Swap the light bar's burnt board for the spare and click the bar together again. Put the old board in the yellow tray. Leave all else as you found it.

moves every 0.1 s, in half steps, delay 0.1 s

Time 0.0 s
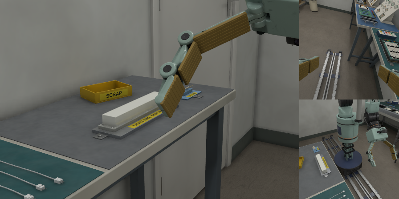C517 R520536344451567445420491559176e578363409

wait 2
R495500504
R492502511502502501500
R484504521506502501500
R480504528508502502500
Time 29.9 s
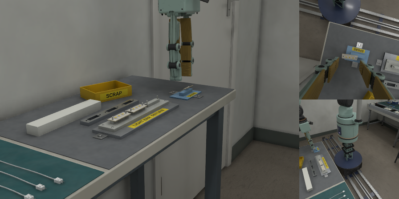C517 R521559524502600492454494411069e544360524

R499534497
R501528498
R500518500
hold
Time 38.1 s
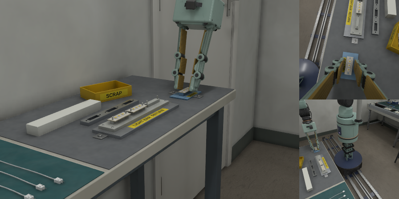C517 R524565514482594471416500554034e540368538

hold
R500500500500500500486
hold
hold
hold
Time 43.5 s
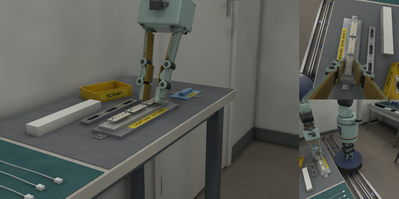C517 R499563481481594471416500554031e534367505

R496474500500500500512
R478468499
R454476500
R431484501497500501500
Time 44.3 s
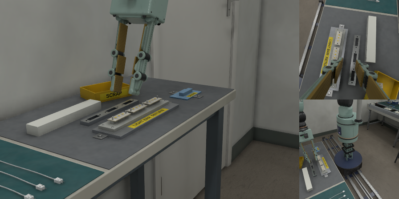C517 R481557481482594470416501554043e535366504

R475512500
R491508500
hold
hold
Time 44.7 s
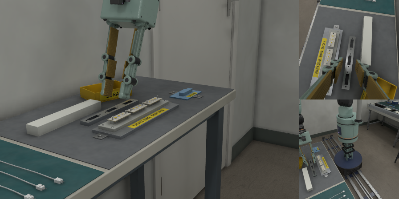C517 R477560481481593470416500554043e532369504

R500498500499500502500
hold
hold
hold
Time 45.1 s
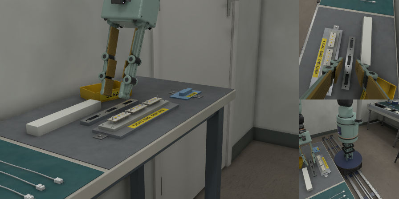C517 R477559481480593470416500554043e532369505

R494508490
R486518479
R486530476500502500500
R489532483
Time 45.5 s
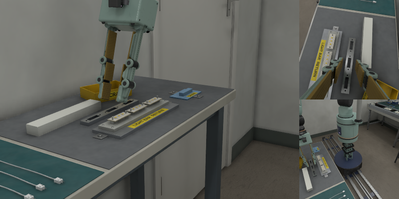C517 R475562478481593469416500554043e530371503

R493528492
R496520498
R500508500
hold
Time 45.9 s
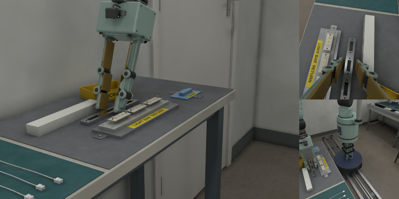C517 R474567477480593470416500555043e526376501

hold
R500500500500500500480
hold
hold
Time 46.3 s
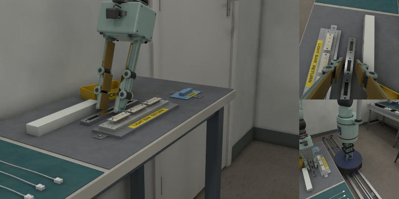C517 R474567477480593470416500555037e526376501

hold
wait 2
R500488500500500500496
R500474500
R506456497
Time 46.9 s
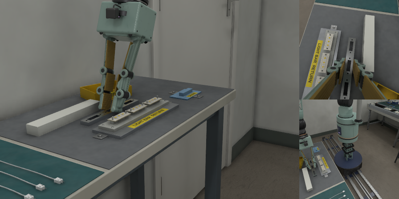C517 R474566477480593470416500555025e527374501

R516448491
R538454475
R558466461
R564488457
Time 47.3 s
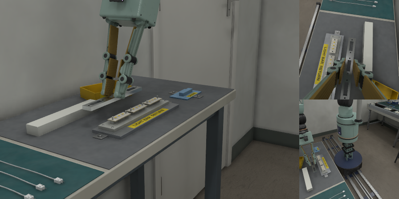C517 R478557475480593470417500555025e534367499

R558504465
R537516477
R521518486
R509512496
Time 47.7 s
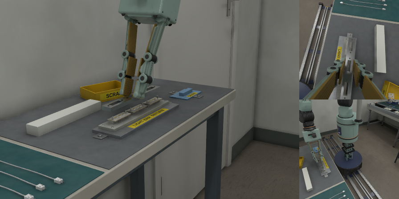C517 R489556467479593470417499555025e536364493

hold
hold
hold
hold
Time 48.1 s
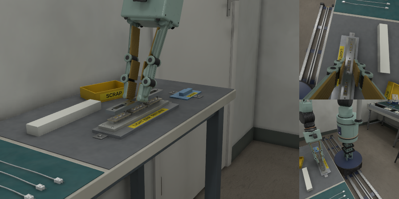C517 R490558467480593470416500555025e536364494

R501502498
R499506497
R499510497500498500500
R500510500
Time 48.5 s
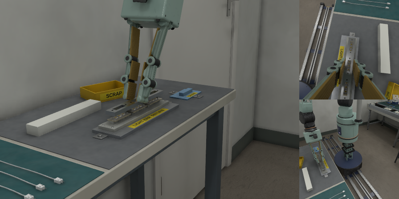C517 R490558467480593470416500555025e535365493

R500510500
R500510500
R500510500
hold
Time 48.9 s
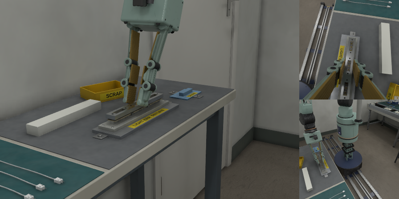C517 R490561467481593469416500554025e533367493

hold
hold
hold
R500500500500500500517
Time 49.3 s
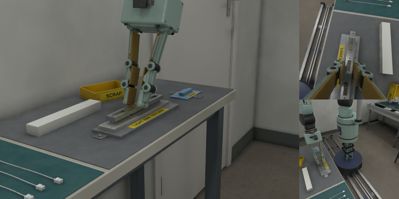C517 R490561467481593469416500554025e533367493

hold
hold
hold
hold
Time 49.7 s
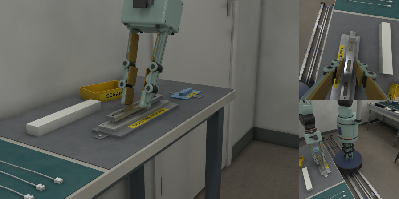C517 R490561467481593469416500554043e533367493

hold
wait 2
R498486499
R493474501500500500514
R471470503
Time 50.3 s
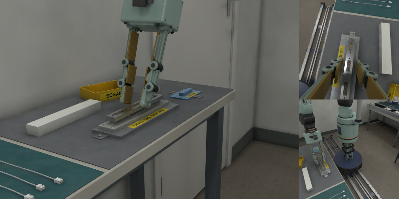C517 R489558467480593469416500554042e535365493

R443480505
R417490507497500501500
R402496508
R399500511
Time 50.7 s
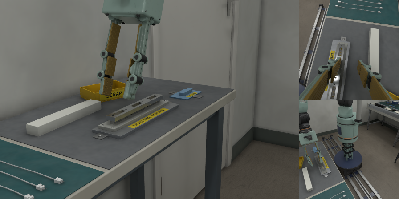C517 R477555468481593469416501554056e535365494

R399500509
R412500507
R425502505497502505500
R451504503
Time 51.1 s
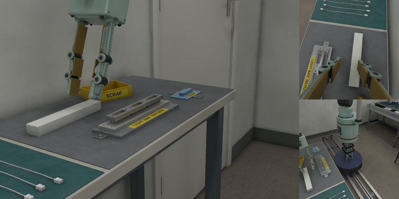C517 R457556470482593468416502554056e529372496

R470506502
R485504499
hold
R498498499501500503500
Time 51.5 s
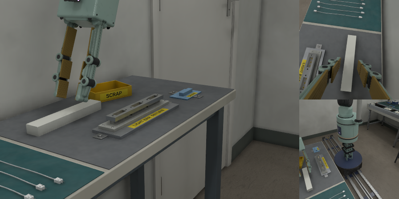C517 R452557470480592467416501554056e526376497

R500500500
hold
hold
hold
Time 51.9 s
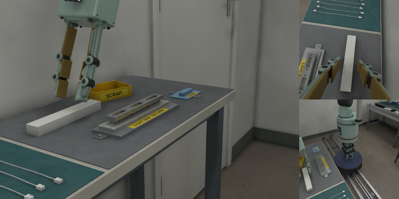C517 R452557470479592468416500554056e526375497

R496504491
R491512484500498500500
R488524480
R489534483500498500500
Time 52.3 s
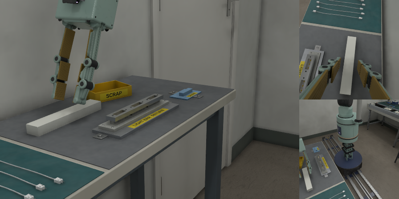C517 R450559467480592468415500553056e524378495

R493536487
R497532496
R500522500
R499514502
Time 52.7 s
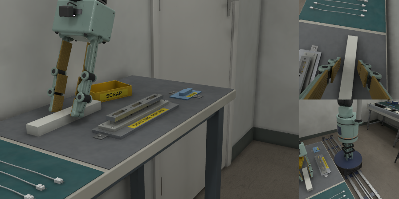C517 R449566466480592467415500553056e521382494

hold
R499502502
hold
R500500500500500500474
hold
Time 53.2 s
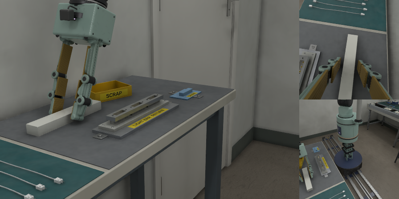C517 R449567466480592467415500553056e520384494

hold
hold
hold
hold
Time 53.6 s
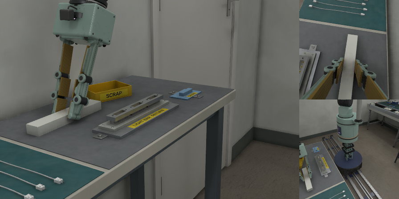C517 R449567466480592467415500553035e520384494

hold
R500500500500500500493
R500500500500500500504
hold
hold
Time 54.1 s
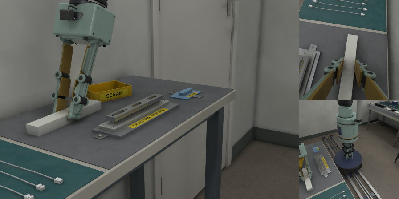C517 R449567466480592467415500553035e520384494

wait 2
R500488500
R502474501
R509458500
R522450501
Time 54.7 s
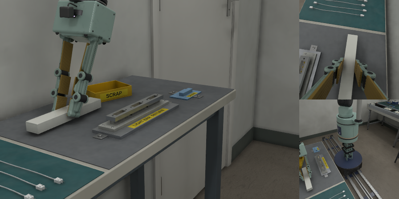C517 R449563466479592467415500553035e523380495

R550452500
R576462503
R594480503
R600494504499500497500
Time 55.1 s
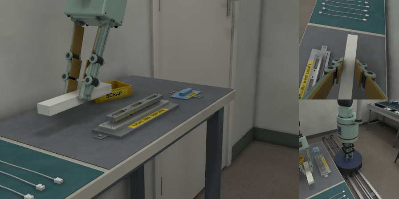C517 R461554466478592468416499553035e532369495

R601502502
R597506502498500495500
R586508501
R572510502
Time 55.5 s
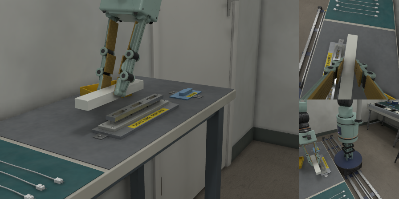C517 R481554467478592467416499554035e537363495

R549512502
R530512500
R513510498501500498500
hold
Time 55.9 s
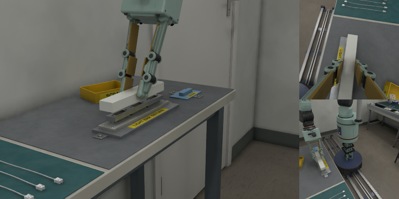C517 R490555468479592467416500554035e537363496

R502500501
hold
hold
hold
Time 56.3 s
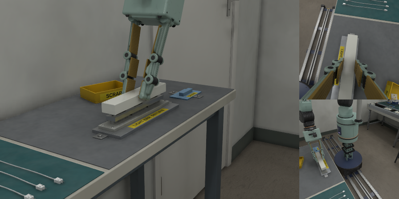C517 R490556468479592468416500554035e537363495

R500512500
R500522500498500499500
R498528499
R500526500
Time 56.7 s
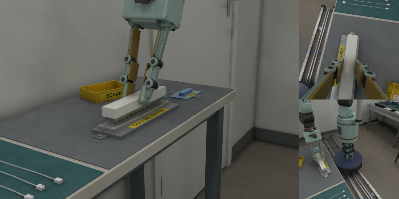C517 R490560468480592467416501554035e534367496

R500524500
R500520500
R500516500
R500522500
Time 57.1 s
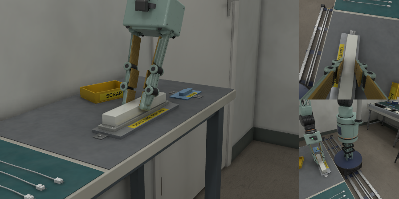C517 R490563468479592467416501554035e531369496

hold
hold
hold
R500512500
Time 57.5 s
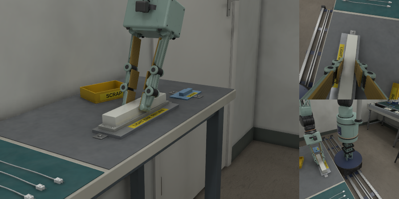C517 R490563468479592466416501554035e531370497

R500506500
R500500500
R500496500
hold
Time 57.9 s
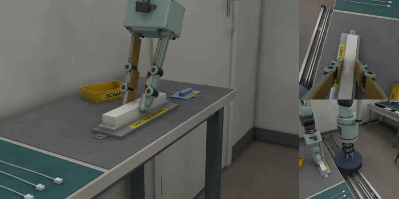C517 R490563468479592466416501554035e531370496

R500496500
hold
hold
R500500500500500500500
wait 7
R500500500500500500521
hold
hold
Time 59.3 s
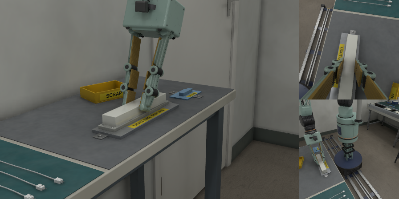C517 R490563468479592467416501554035e531370496

hold
hold
hold
R500496500500500500524
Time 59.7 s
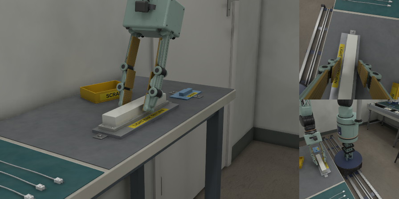C517 R490563467479592467416501554056e531370496

R500484500
R503468504
R508450511
R512436520
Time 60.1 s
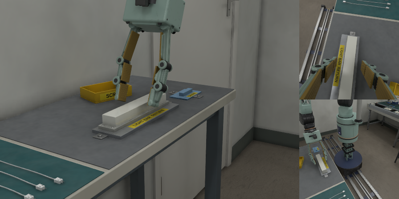C517 R491559468479592467416501554080e534367496

R517424527
R518418530
R517426527501500498500
R514440521
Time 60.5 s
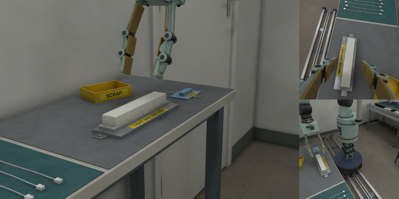C517 R494542474479592467416500554080e547354500

R508462514
R507476508
R504490505
hold
